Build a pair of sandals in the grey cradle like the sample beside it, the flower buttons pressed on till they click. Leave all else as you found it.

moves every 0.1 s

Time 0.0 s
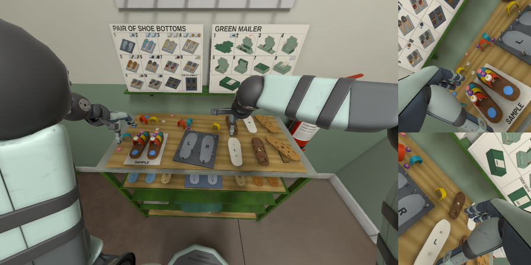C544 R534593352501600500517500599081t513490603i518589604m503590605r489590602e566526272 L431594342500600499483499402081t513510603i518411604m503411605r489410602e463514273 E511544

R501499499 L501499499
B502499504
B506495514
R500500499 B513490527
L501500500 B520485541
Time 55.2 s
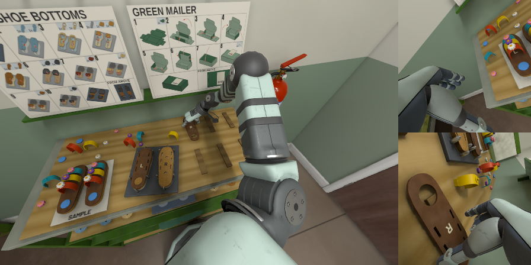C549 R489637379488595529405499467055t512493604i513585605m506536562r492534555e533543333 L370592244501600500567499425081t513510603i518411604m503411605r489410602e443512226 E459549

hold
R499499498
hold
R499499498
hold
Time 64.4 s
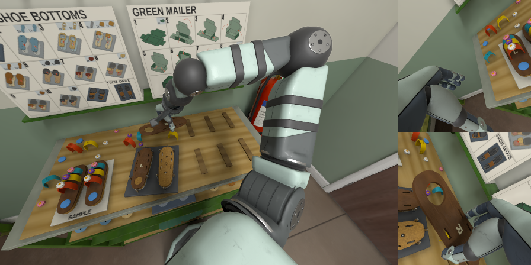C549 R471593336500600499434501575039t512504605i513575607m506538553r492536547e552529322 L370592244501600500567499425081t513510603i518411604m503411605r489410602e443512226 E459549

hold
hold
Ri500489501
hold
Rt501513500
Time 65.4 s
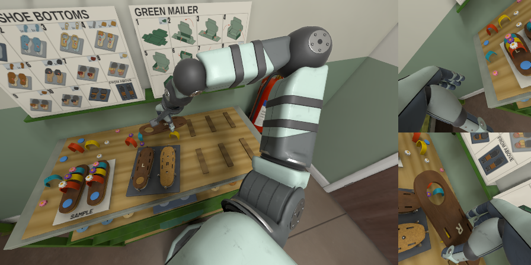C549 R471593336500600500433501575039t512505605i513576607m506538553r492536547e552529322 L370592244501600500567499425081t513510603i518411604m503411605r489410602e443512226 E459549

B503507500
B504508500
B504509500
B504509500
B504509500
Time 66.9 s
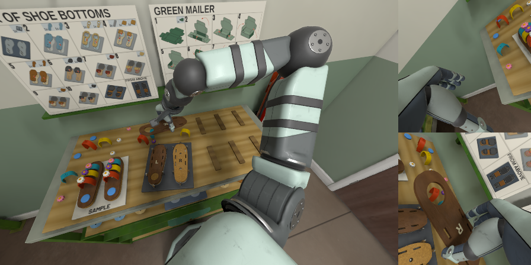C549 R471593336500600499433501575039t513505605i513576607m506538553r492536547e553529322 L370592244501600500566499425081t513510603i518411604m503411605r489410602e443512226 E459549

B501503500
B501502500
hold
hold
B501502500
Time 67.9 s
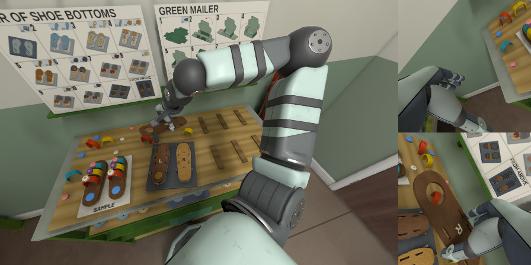C549 R471593336500600500433501575040t513504606i513576607m506538553r492536547e552529322 L370592244501600500566499425081t513510603i518411604m503411605r489410602e443512226 E459549

B504508500
Rt500512500 B504509500
B504510500
B505510500
B505509500
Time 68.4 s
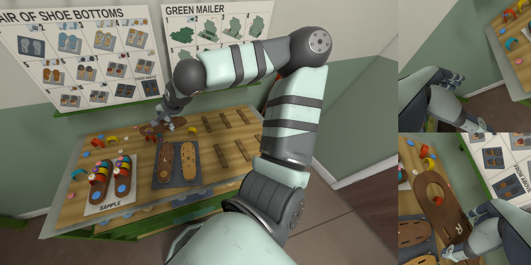C549 R471593336500600500433501575040t513505606i513576607m506538553r492536547e553529322 L370592244501600500567499425081t513510603i518411604m503411605r489410602e444512227 E459549

Rt500511499 B504509500
B504509500
B504509500
Rt500511500 B504508501
B503507501
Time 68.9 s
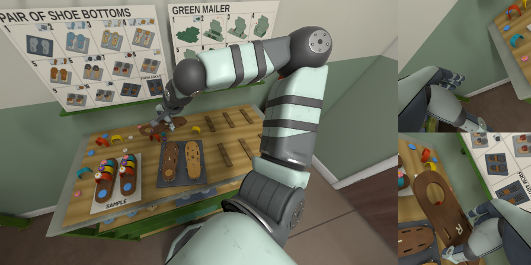C549 R471593336500600500433501575040t513504605i513575607m506538553r492536547e553529322 L370592244501600500567499425081t513510603i518411604m503411605r489410602e443512226 E459549

B503506500
B502505499
Rt500512500 B502504500
hold
B501501500
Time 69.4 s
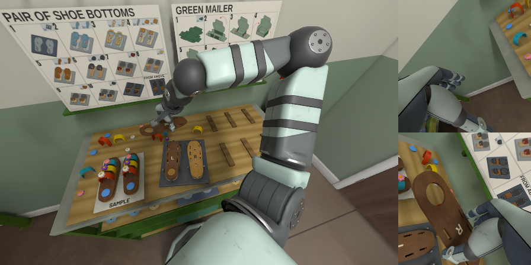C549 R471593336500600500433501575040t512504605i513575607m506538553r492536547e552529322 L370592244501600500566499425081t513510603i518411604m503411605r489410602e443512226 E459549

hold
hold
B500501500
hold
Rt501513500 B501502500
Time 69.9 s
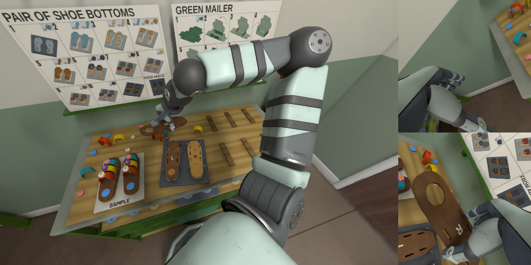C549 R471593336500600500433501575040t512504605i513575607m506538553r492536547e552529322 L370592244501600500567499425081t513510603i518411604m503411605r489410602e443512226 E459549

B501502500
B501503500
B501503500
B502503500
B502503500
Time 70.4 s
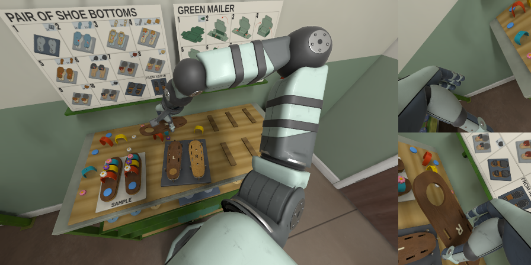C549 R471593336500600500433501575040t512504605i513575607m506538553r492536547e552529322 L370592244501600500566499425081t513510603i518411604m503411605r489410602e443512226 E459549

B501503500
B501504500
B502504500
B502504500
B502504500
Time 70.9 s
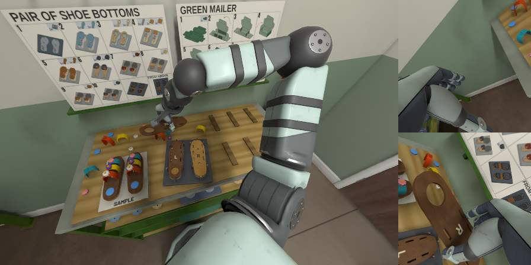C549 R471593336500600500433501575040t512504605i513575607m506538553r492536547e552529322 L370592244501600500567499425081t513510603i518411604m503411605r489410602e443512226 E459549

B502505500
Rt502513501 B503505500
B503505500
B502505500
B502505500
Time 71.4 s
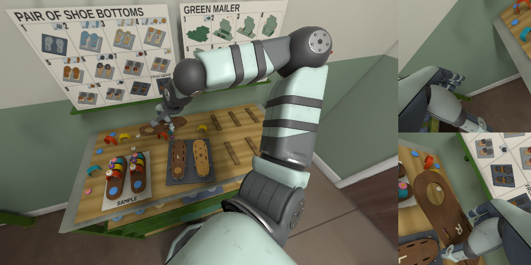C549 R471594336500600499433501575040t513504606i513575607m506538553r492536547e553529322 L370592244501600500566499425081t513510603i518411604m503411605r489410602e443512226 E459549

B502505500
Rt500513500 B502505501
B502505500
B503505500
B503505500
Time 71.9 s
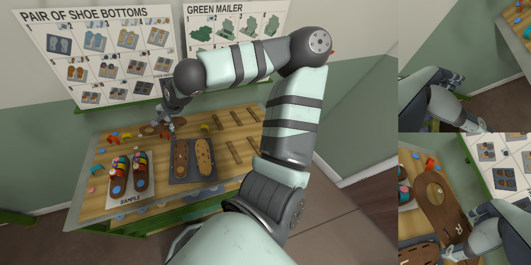C549 R471593336500600500433501575040t513504606i513575607m506538553r492536547e552529322 L370592244501600500567499425081t513510603i518411604m503411605r489410602e443512226 E459549

Rt500513500 B502505500
Rt499513500 B502505500
B502504500
B502504500
Rt500512499 B502504500
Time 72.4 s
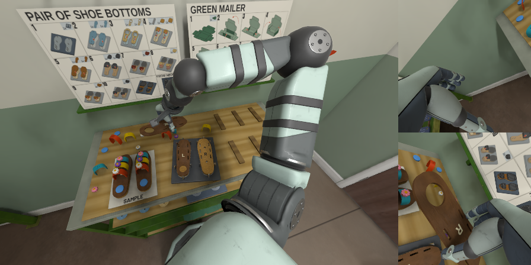C549 R471593336500600500433501575040t512504606i513575607m506538553r492536547e552529322 L370592244501600500567499425081t513510603i518411604m503411605r489410602e443512226 E459549

B502504500
B501503500
B501503500
B501503500
Rt501512500 B501503500
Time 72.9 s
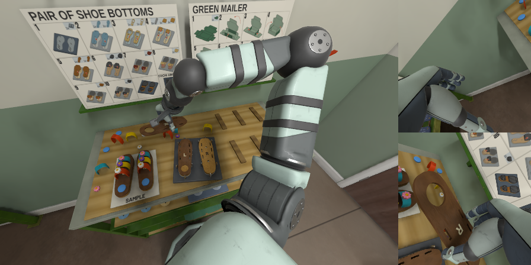C549 R471593336500600500433501575040t512504605i513575607m506538553r492536547e552529322 L370592244501600500567499425081t513510603i518411604m503411605r489410602e443512226 E459549

hold
B501501500
B501501500
hold
B501501500
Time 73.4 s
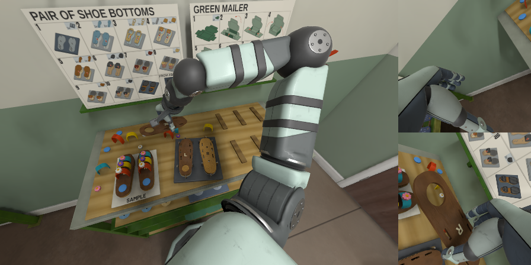C549 R471593336500600499433501575040t512504605i513575607m506538553r492536547e552529322 L370592244501600500566499425081t513510603i518411604m503411605r489410602e443512226 E459549

hold
hold
Rt502513500
B500501500
hold
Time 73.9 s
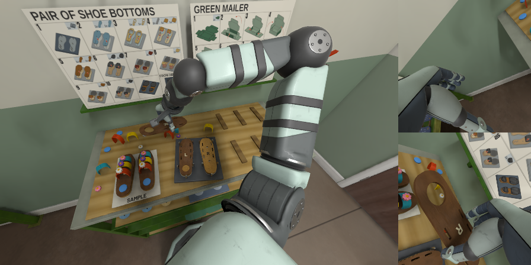C549 R471593336500600499433501575040t513504605i513575607m506538553r492536547e552529322 L370592244501600500567499425081t513510603i518411604m503411605r489410602e443512226 E459549

B501502500
B501502500
B501503500
B501503500
Rt500513500 B502503500
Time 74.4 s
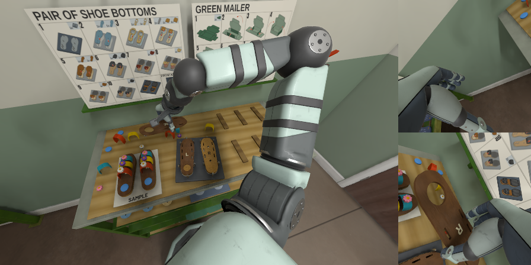C549 R471593336500600500433501575040t513504605i513575607m506538553r492536547e552529322 L370592244501600500566499425081t513510603i518411604m503411605r489410602e443512226 E459549

B502503500
B502504500
B501504500
B502504500
B502504500
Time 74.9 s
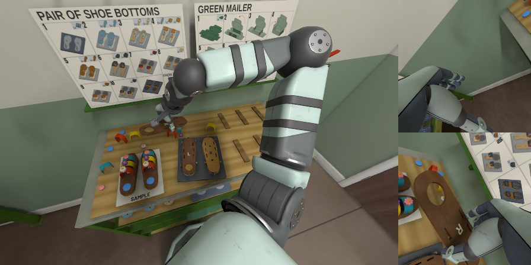C549 R471593336500600500433501575040t513504605i513575607m506538553r492536547e552529322 L370592244501600500567499425081t513510603i518411604m503411605r489410602e443512226 E459549

B502505500
Rt500512500 B502505500
Ri501489500 B502505500
B502505501
B502505501
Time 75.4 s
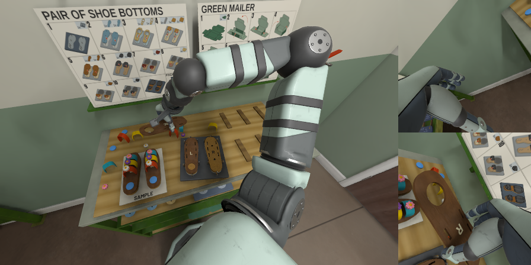C549 R471593336500600500433501575039t513504605i513575607m506538553r492536547e553529322 L370592244501600500566499425081t513510603i518411604m503411605r489410602e443512226 E459549

B503505500
B503505499
Ri500489501 B502505500
B502505500
B502505500
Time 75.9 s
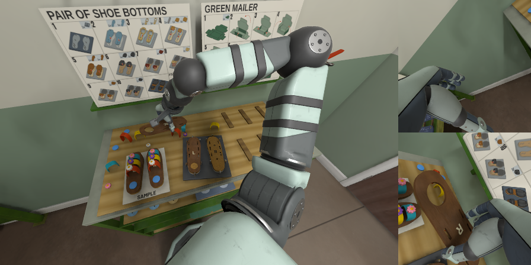C549 R471593336500600500433501575039t512504605i513575607m506538553r492536547e552529322 L370592244501600500566499425081t513510603i518411604m503411605r489410602e443512226 E459549

Rt500512500 B502505500
B502504500
B503504500
B502504500
B502504500
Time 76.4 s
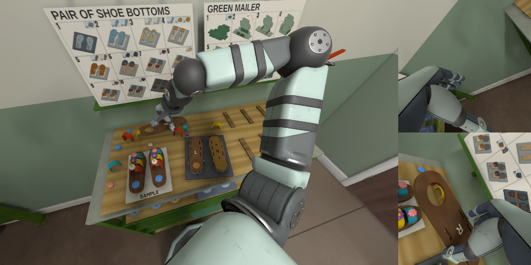C549 R471594336500600499433501575039t512504605i513575607m506538553r492536547e552529322 L370592244501600500566499425081t513510603i518411604m503411605r489410602e443512226 E459549

B502504500
B502504500
B501504500
B501503500
B501503500
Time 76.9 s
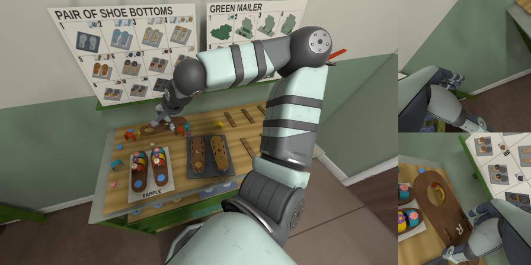C549 R471593336500600500433501575039t512504605i513575607m506538553r492536547e552529322 L370592244501600500566499425081t513510603i518411604m503411605r489410602e443512226 E459549

B502502500
B501502500
B501502500
hold
Rt501512500 B501501500
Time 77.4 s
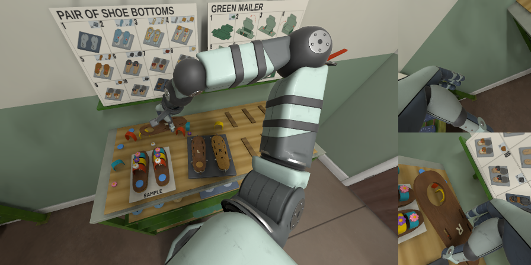C549 R471593336500600500433501575039t512504605i513575607m506538553r492536547e552529322 L370592244501600500566499425081t513510603i518411604m503411605r489410602e443512226 E459549

Ri500488500
hold
B500501500
B500502500
B501503500
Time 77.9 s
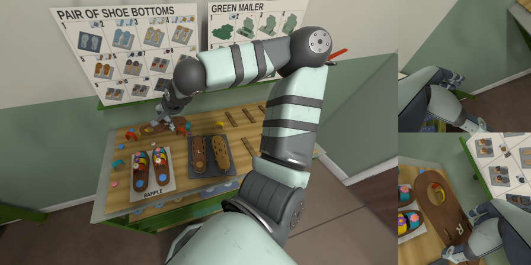C549 R471593336500600499433501575039t512504605i513575607m506538553r492536547e552529322 L370592244501600500567499425081t513510603i518411604m503411605r489410602e443512226 E459549

B502504500
R500499499i500489501 B503505500
B503506500
B504508501
B504509501
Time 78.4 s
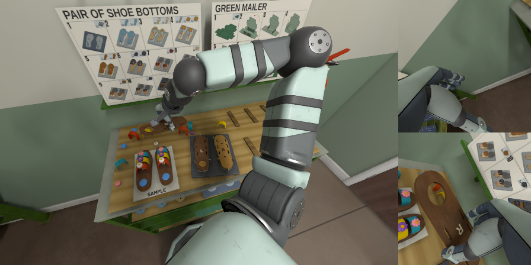C549 R471593336500600499433501575040t512504605i512575607m506538553r492536547e552529322 L370592244501600500566499425081t513510603i518411604m503411605r489410602e443512226 E459549

B504509500
B504509500
B504509500
B504509500
Ri501488500 B505509500
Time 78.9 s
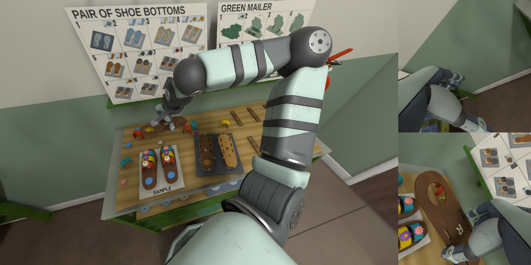C549 R471593336500600500433501575040t512504605i512575607m506538553r492536547e552529322 L370592244501600500567499425081t513510603i518411604m503411605r489410602e443512226 E459549

Rt500512500 B505510500
B504509500
Ri501489501 B503508500
B503507500
B503507500
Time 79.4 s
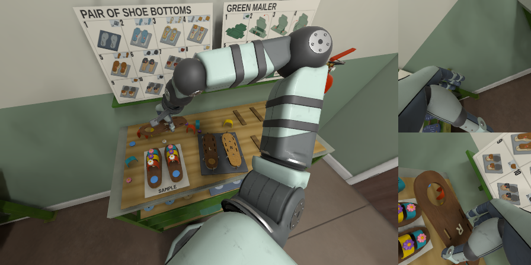C549 R471593336500600500433501575039t512504605i513575607m506538553r492536547e553529322 L370592244501600500566499425081t513510603i518411604m503411605r489410602e443512226 E459549

B503506500
B502504500
B502503500
hold
hold
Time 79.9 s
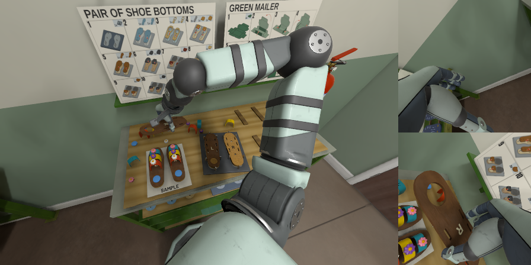C549 R471593336500600500433501575039t512504605i513575607m506538553r492536547e552529322 L370592244501600500566499425081t513510603i518411604m503411605r489410602e443512226 E459549

B500501500
B501503500
B502504500
B502505500
B503506500
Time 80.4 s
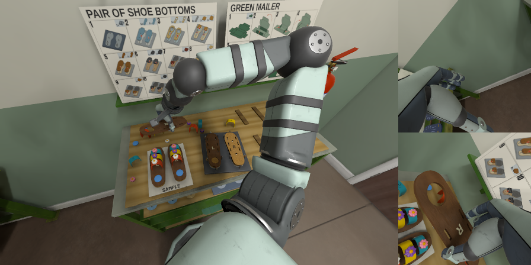C549 R471593336500600499433501575039t512504605i513575607m506538553r492536547e552529322 L370592244501600500566499425081t513510603i518411604m503411605r489410602e443512226 E459549

B504507500
B504508500
B504509500
B504510500
B504510500
